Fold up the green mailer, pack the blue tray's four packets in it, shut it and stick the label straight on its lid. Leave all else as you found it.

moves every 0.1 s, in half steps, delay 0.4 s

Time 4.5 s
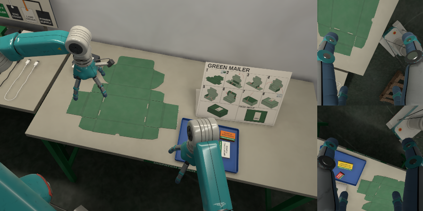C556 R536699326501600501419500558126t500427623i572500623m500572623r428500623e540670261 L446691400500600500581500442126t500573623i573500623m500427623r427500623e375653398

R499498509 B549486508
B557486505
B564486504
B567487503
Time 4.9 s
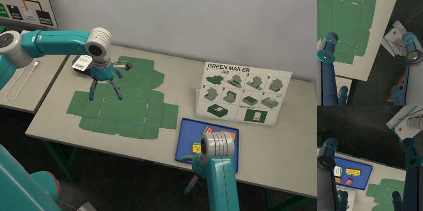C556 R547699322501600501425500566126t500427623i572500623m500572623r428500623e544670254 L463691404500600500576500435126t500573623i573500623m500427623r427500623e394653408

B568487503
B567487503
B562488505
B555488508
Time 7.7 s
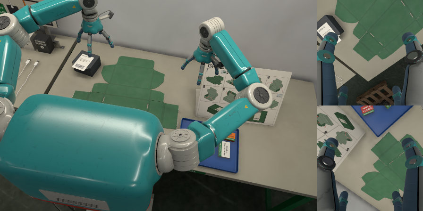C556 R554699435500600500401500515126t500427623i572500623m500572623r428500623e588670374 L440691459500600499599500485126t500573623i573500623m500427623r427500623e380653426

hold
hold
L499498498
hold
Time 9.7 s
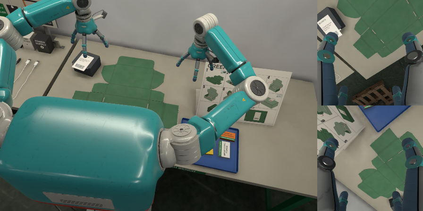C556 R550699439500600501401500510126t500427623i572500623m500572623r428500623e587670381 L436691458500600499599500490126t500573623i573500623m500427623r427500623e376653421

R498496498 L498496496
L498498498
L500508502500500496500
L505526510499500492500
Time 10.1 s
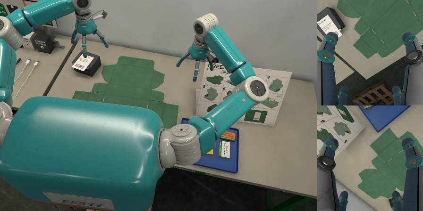C556 R550699439500600501401500511126t500427623i572500623m500572623r428500623e587670381 L436691458500600499599500490126t500573623i573500623m500427623r427500623e376653421

L508544517497502486500e497548506
L510566523496502482500e492566505
L511584527496500476500e488578503
R500498498 L507598529497498474500e486588497
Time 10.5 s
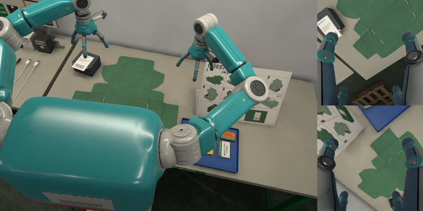C556 R550699439500600501401500511126t500427623i572500623m500572623r428500623e587670381 L436693458502600499599498490126t500573623i573500623m500427623r427500623e375654421

L503610528497498472500e485600491
L496616524499494472500e482606484
L490622521499492474500e482604476
L485620515502490476500e483600470
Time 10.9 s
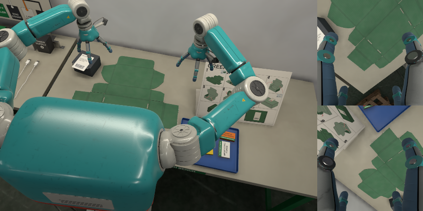C556 R550699439500600500401500511126t500427623i572500623m500572623r428500623e587670381 L438712465519598496598481490126t500573623i573500623m500427623r427500623e373671422

L479612510502488480500e484592463
L476602502503488486500e486580463
L476584498503490490500e487562467
L482564496501492492500e491546473
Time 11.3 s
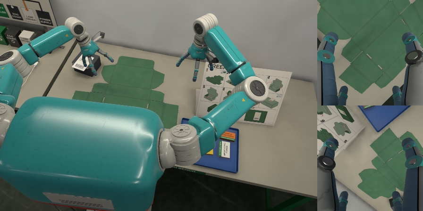C556 R550699439500600501401500511126t500427623i572500623m500572623r428500623e587670381 L437738470538592497592462496126t500573623i573500623m500427623r427500623e370693417

L488540497e494526480
L494516497502498498500e497514492
L498502496
hold
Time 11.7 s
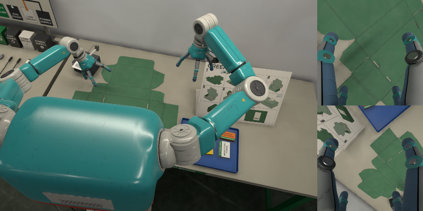C556 R550699439500600501401500511126t500427623i572500623m500572623r428500623e587670381 L433756470546589500589454501126t500573623i573500623m500427623r427500623e368705412

hold
hold
hold
hold
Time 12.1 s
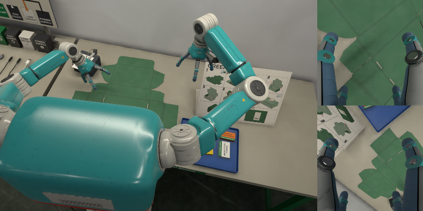C556 R550699439500600501401500511126t500427623i572500623m500572623r428500623e587670381 L432760470547588502588453502126t500573623i573500623m500427623r427500623e367709409

L500494498
L500492498
hold
hold
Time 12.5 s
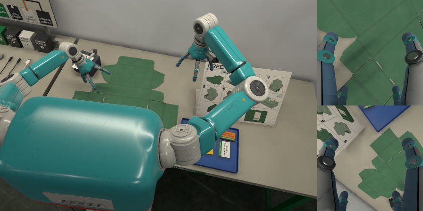C556 R550699439500600501401500511126t500427623i572500623m500572623r428500623e587670381 L431760470547588502588453503126t500573623i573500623m500427623r427500623e367709409

hold
R500498498
R498500502502498500500
R499508506504494500500
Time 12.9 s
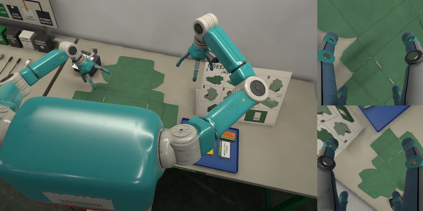C556 R550699439500600501401500511126t500427623i572500623m500572623r428500623e587670381 L432759470547588502588453503126t500573623i573500623m500427623r427500623e367709409

R497514510508492497500
R495522515512488497500
R492528521514484495500e496526502
R491532527516478494500e494528505
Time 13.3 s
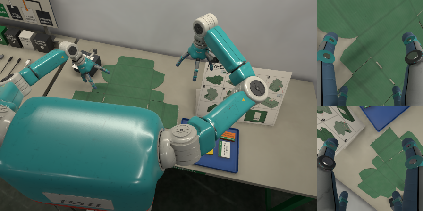C556 R550699439500600502400500510126t500427623i572500623m500572623r428500623e586670381 L431759470547588502588453503126t500573623i573500623m500427623r427500623e367709409

R489536531520474494500e496534500 L500498498
R487540533523470492500e496538498
R483544536527466489500e496540496
R480546538529462487500e494544497
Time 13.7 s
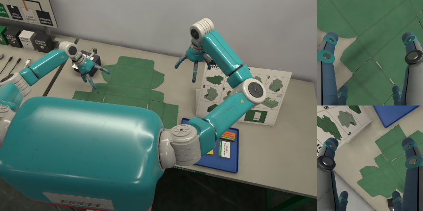C556 R549706445503599512400504497126t500427623i572500623m500572623r428500623e586675382 L432759470547588502588453502126t500573623i573500623m500427623r427500623e367709409

R476544541533460485500e493546495
R476542539534458481500e495548490
R475540535536458478500e495552486
R479540532536460476500e492554485
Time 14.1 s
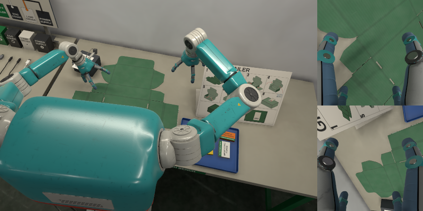C556 R546715452506596528403512477126t500427623i572500623m500572623r428500623e585681381 L431759470547588502588453503126t500573623i573500623m500427623r427500623e367709409

R485538530536466474500e494554480
R492540525535472470500e496550476
R498542516535474470500e497548472
R499542508535476470500e501546468
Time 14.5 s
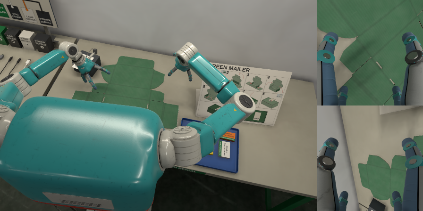C556 R541724462507584553418535454126t500427623i572500623m500572623r428500623e584691380 L432759470547588502588453503126t500573623i573500623m500427623r427500623e367709409

R496542500533476469500e499546466
R488538497533474469500e497544466
R475530494535472470500e497542464
R465510495540468476500e495538466
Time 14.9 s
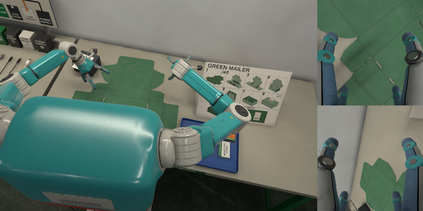C556 R540733468509566574440563451126t500427623i572500623m500572623r428500623e582702375 L431759470547588502588453503126t500573623i573500623m500427623r427500623e367709409

R454480506545464484500
R447452517549460491500
R444430524550458497500
R446424519542456500500e492512499
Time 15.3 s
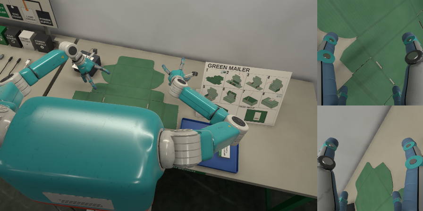C556 R536741468505544590466585460126t500427623i572500623m500572623r428500623e582711368 L431759470547588502588453503126t500573623i573500623m500427623r427500623e367709409

R449434511536454497500e492506505
R454448500529454493500e492506503
R457466492521456488500
R463486488512458483500
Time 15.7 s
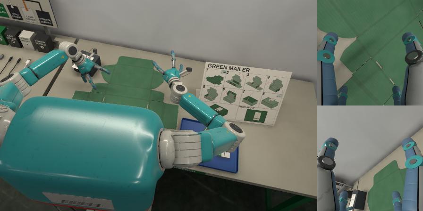C556 R523729472478511597480597485126t500427623i572500623m500572623r428500623e580717363 L431759470547588502588453503126t500573623i573500623m500427623r427500623e367709409

R470504483506462479500e490510503
R478520482500464476500e492506503
R486534481493468473500e490508503
R496542480489472471500e492508501
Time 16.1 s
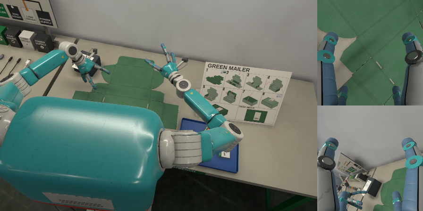C556 R513720472448497585490599498126t500427623i572500623m500572623r428500623e579718364 L431759470547588502588453503126t500573623i573500623m500427623r427500623e367709409

R506550479485478471500e494506501
R514552481481482472500e494504503
R520552482479484472500e492504503
R525552484479488474500e492504503
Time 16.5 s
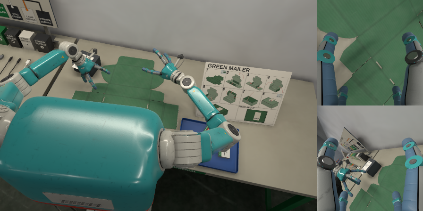C556 R509728467427513567513599494126t500427623i572500623m500572623r428500623e576721365 L431759470547588502588453503126t500573623i573500623m500427623r427500623e367709409

R527548483480492476500e494504503
R528544483480494476500e496504502
R531540485482496478500e496502502
R529532487484498481500e496502500
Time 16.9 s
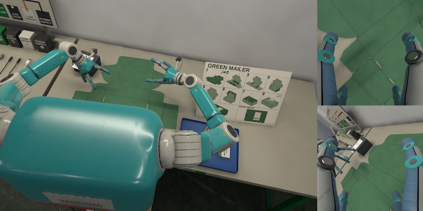C556 R512739464425535556531594484126t500427623i572500623m500572623r428500623e575721365 L431759470547588502588453503126t500573623i573500623m500427623r427500623e367709409

R525528488485500485500e498502500
R521522488487500489500e498502500
R515514492491500491500e498500500
R509508493495500494500e498500500
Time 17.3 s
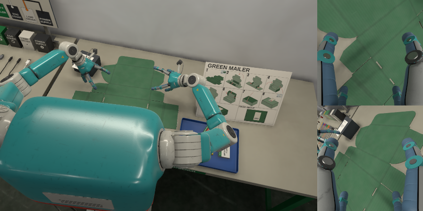C556 R519749461431554547547584472126t500427623i572500623m500572623r428500623e574722365 L431759470547588502588453503126t500573623i573500623m500427623r427500623e367709409

R504502496498500496500
hold
hold
hold
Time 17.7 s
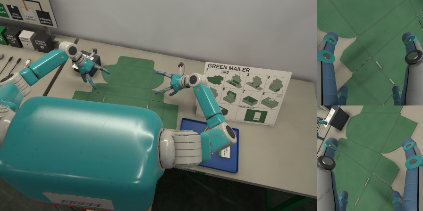C556 R523754459435563542553577465126t500427623i572500623m500572623r428500623e574722366 L431759470547588502588453503126t500573623i573500623m500427623r427500623e367709409

hold
R500494498
hold
R500494496
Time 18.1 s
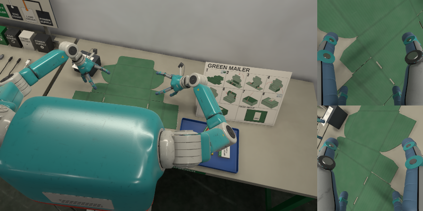C556 R523755459436564542554576465126t500427623i572500623m500572623r428500623e574722366 L431759470547588502588453503126t500573623i573500623m500427623r427500623e367709409

hold
hold
hold
R498530504 L490528501
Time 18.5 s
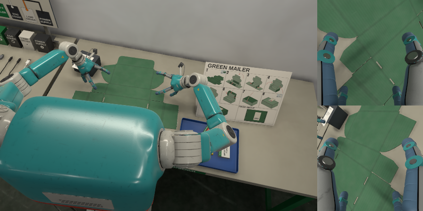C556 R523754459436564542554576465126t500427623i572500623m500572623r428500623e574722366 L431759470547588502588453503126t500573623i573500623m500427623r427500623e367709409

R497560508 L482558504
R495564509 L484564504
R497550506 L490552503
R498542500 L496542500
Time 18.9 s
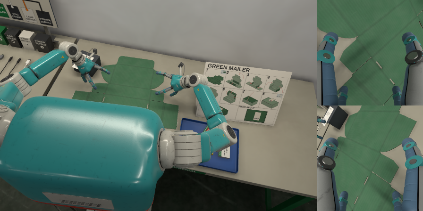C556 R523755459436564542554577465126t500427623i572500623m500572623r428500623e574722365 L431760470547588502588453502126t500573623i573500623m500427623r427500623e367709409

R500532498 L500532498
R500518498 L500518498
Rm500503499
Rm500506498
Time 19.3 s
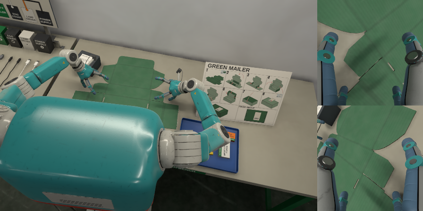C556 R523768461436564542554577465126t500427623i572500623m500572623r428500623e569725367 L428773471547588501588453503126t500573623i573500623m500427623r427500623e369712408

Rm500508497
R496508498m500509497 L500504498
R495502492m500510496 L499502494
R495498486m500511496 L499502486
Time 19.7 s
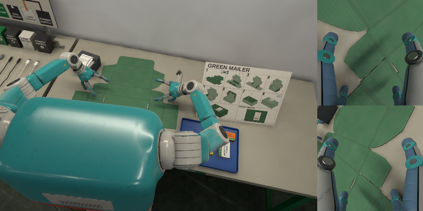C556 R523770460437565542555576465126t500427623i572500623m500567625r428500623e567726367 L428776471547589502588453502126t500573623i573500623m500428623r427500623e371713408

R494498480500496504500m500511495 L496500482m500499500
R494498478500490504500m500511495 L494500478498498498500
R494500477500486502500m500511495 L494502478
R492502475500484500500 L494502477
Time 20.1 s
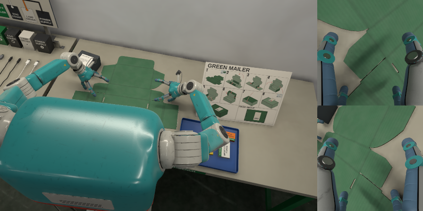C556 R522770460437565542555576465126t500427623i572500623m500568625r428500623e568726367 L428776471546589502589454502126t500573623i573500623m500428623r427500623e371714408

R491502471498482500500 L491502473500498498500
R489502467498482502500 L489502469m500498499
R489502469498482502500 L489502469
R491504471498482502500 L491502471m500497498
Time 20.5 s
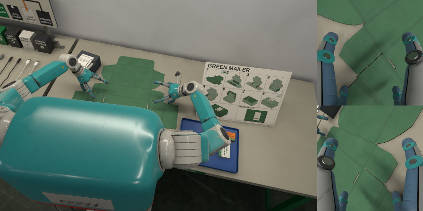C556 R521770456433564537557577470126t500427623i572500623m500572623r428500623e569726365 L427776467546589502589454503126t500573623i573500623m500428624r427500623e367715405

R493504475498484502500 L494502477498498498500
R494504478498488500500 L494502480m500496498
R496504484
hold
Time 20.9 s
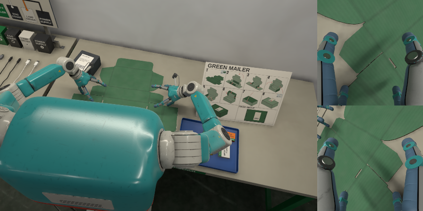C556 R519769451429565528560576477126t500427623i572500623m500574623r428500623e570726365 L426776461547588503588453503126t500573623i573500623m500429624r427500623e361717402

R499502494498500502500m500507497
Lm500496499
B499500500
B492500501
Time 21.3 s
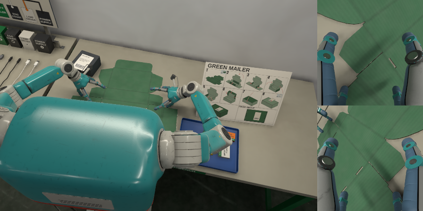C556 R518770448427565523562576482126t500427623i572500623m500573623r428500623e570726365 L425776459547588503588453504126t500573623i573500623m500428623r427500623e359717400

R499504494m500506497 B478500502
Lm500496498 B464500504
B453500505
Rm500508496 B446500507
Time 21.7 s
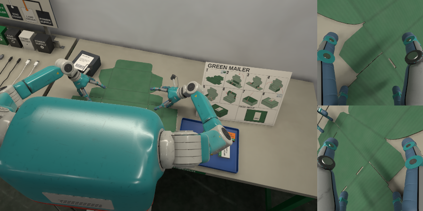C556 R518769447427565523562576482126t500427623i572500623m500574623r428500623e570726365 L425776459547588503588453504126t500573623i573500623m500428623r427500623e359717400

Lm500498499 B443500508
B446500508
Lm500499500 B454500507
B465500506
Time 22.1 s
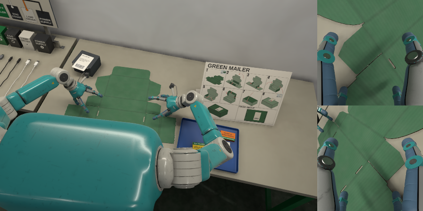C556 R515770430427565522562576482126t500427623i572500623m500573623r428500623e569726351 L422776441547588503588453504126t500573623i573500623m500426622r427500623e357717385

Lm500500501 B480500505
R500504504 Lm500501500
Lm500501500
Rm500503498 Lm500501500
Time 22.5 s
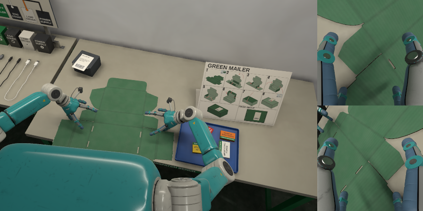C556 R512769409427565521562576483126t500427623i572500623m500574623r428500623e566726330 L419776419547588504588453505126t500573623i573500623m500425622r427500623e354717361

Rm500503498 L500502498500500500500m500501500
Rm500504499 L500502496
Rm500504499
Rm500503499
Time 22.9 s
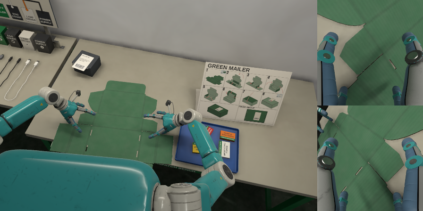C556 R511769407427565520562576482126t500427623i572500623m500575622r428500623e566726326 L417776416547588503588453507126t500573623i573500623m500426623r427500623e353717355

hold
Lm500501501
Rm500502499
R498482502500500500500 L500498500500500500500
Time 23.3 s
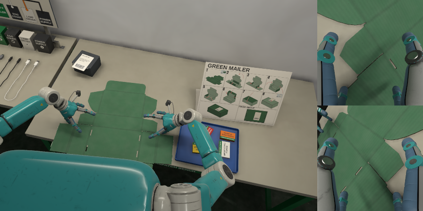C556 R511769407427565520563576483126t500427623i572500623m500574623r428500623e565726326 L417776416546589504588454507126t500573623i573500623m500427623r427500623e353717355

R496452504500502498500
R484446497495506492500m500499501
R467476480489514483500m500498501
R454500471484518477500m500497501
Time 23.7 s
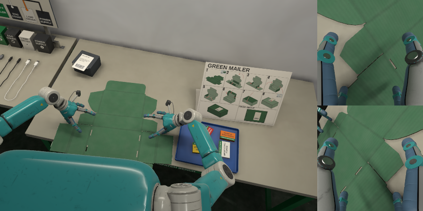C556 R511769407427565520563576482126t500427623i572500623m500574622r428500623e566726326 L417776416546589504588454507126t500573623i573500623m500427623r427500623e353717355

R452510469482520473500m500498501
R450512467482520473500 L498492506
R448514468482522473500 L493482521500500498500
R450514467482522473500e462512525 L492474525501502490500
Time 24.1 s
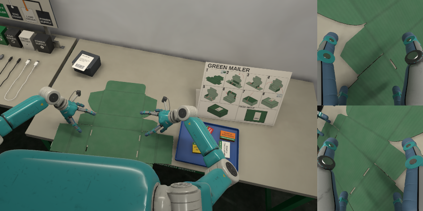C556 R505763404437575521569566471126t500427623i572500623m500574623r428500623e569722327 L417776416546589504589454507126t500573623i573500623m500427623r427500623e353717356

R450514467482522473500e452514527 L491478515500504476500
R448514468482522473500 L488484507502506468500
R448512468484520471500 L486486505502506466500
R448514468482520471500 L488486505501504464500
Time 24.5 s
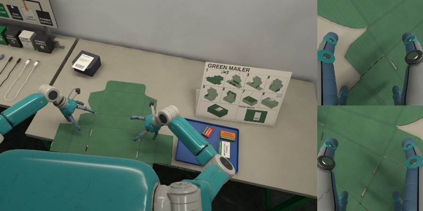C556 R496767399454587519574549454126t500427623i572500623m500573623r428500623e565722331 L417774419547588503588453507126t500573623i573500623m500428624r427500623e353716357

R450514467482520473500 L490488503499504464500
R450514467482522473500 L490488503502506466500
R452514469484522473500 L490486503502506466500
R460518475486516477500 L490486505502506466500
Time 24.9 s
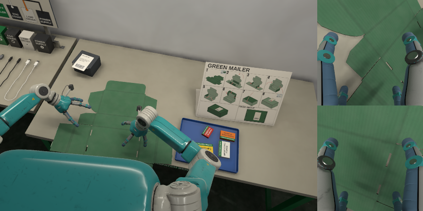C556 R485770392476596513574527438126t500427623i572500623m500573623r428500623e554725337 L415770421566575502575434503126t500573623i573500623m500428624r427500623e352718355

R475526482491510487500 L490488505502506466500
R487534491496504494500 L492490503500504474500
R496538494 L498494498501502488500
R500528496504500500500 L500494498
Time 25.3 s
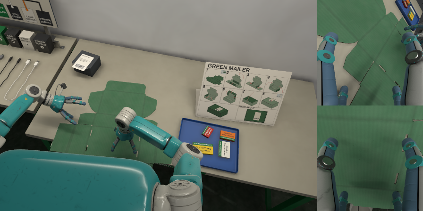C556 R475774386496600502565504424126t500427623i572500623m500573623r428500623e539725344 L413768422584555499555416501126t500573623i573500623m500428624r427500623e354720354

R500510496512500499500 L500496498500500500500
R500496496518500497500
R500492496520500497500
R500494494520500495500e512498497
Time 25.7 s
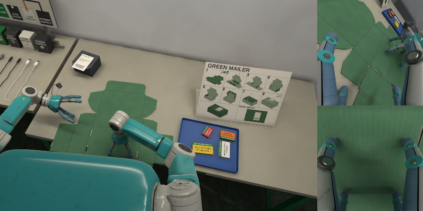C556 R473782384501600499563499422126t500427623i572500623m500573623r428500623e532726344 L412766422591541497541409499126t500573623i573500623m500428624r427500623e359721356

R500496494518500495500
R500498496514500497500e508492505 L510498497
R500500496510500497500 L530498496500500496500
Re503492510 L542498495
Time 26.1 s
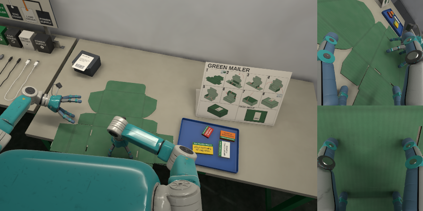C556 R472782384503599512563507423126t500427623i572500623m500573623r427500623e534727343 L412766422591541497541409499126t500573623i573500623m500428624r427500623e359720356

R500500498504500498500r501500501 L546498495500500496500
R500502500498500498500 L540486493500500494500
R500506502490502501500r503500501e497490510 L532462494499500490500
R500506504484502503500 L528448494499500492500
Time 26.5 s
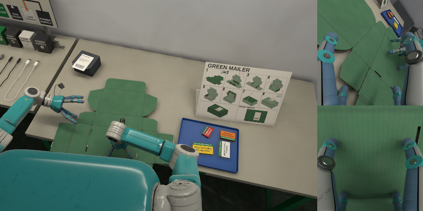C556 R472781383504598520564513424126t500427623i572500623m500573623r427500623e536726343 L416766422592540497540408499126t500573623i573500623m500428624r427500623e360721356

R502506504480500503500r505500502 L532452496500500496500
R500506504480500503500m500499500 L544462495
R500504504482502501500 L554472494500502500500
R502502502486500501500r504500502 L558484492500504500500
